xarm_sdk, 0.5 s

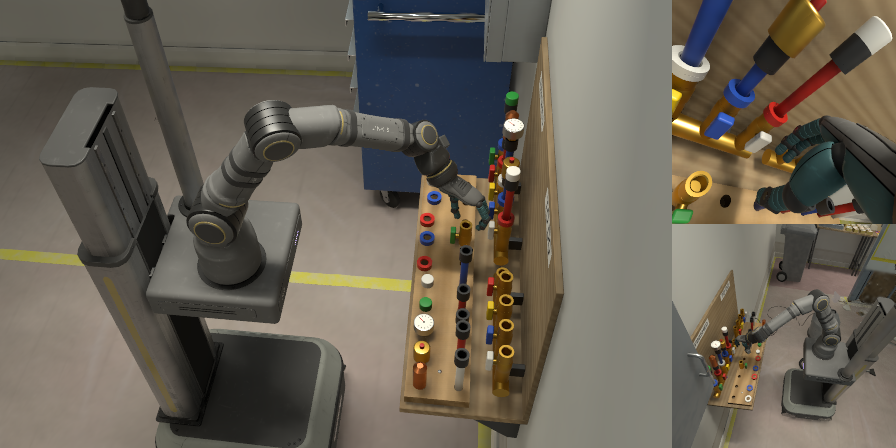R 557 109 162, 6 -3 -100, 89 -45 7, 40, tips 13 13 105, 20 66 106, 6 66 106. Base. Camera 516 -925 1348, -15 64 -76, 99 15 -7
arm.set_servo_cartesian([556.8, 109.5, 162.1, 176.0, 0.0, 63.0])
arm.set_gripper_position(424)
arm.move_thumb(12.6, 13.0, 104.6)
arm.move_index(19.5, 65.7, 105.7)
arm.move_middle(5.5, 65.9, 105.7)
base.move(0.0, 0.0, 0.0)

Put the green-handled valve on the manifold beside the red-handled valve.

arm.set_servo_cartesian([553.2, 159.1, 94.6, 176.2, 0.1, 63.2])
arm.set_gripper_position(421)
arm.move_thumb(12.7, 13.0, 104.6)
arm.move_index(20.1, 65.2, 105.5)
arm.move_middle(5.5, 66.0, 105.7)
base.move(0.1, -0.2, 0.0)
